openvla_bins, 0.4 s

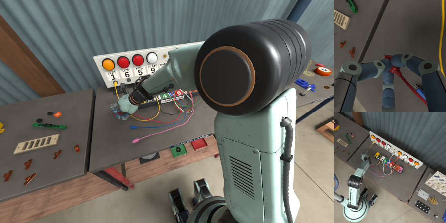R -250 8 601, -72 40 57, 69 31 65, 4, tips 0 -6 142, 12 3 145, -11 3 145. Base. Head -18 50. Camera 567, 0 -65 -76

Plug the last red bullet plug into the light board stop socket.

134 69 132 178 179 181 28 128 128 128 128 128 128 129 129 128 128 128 128 128 128
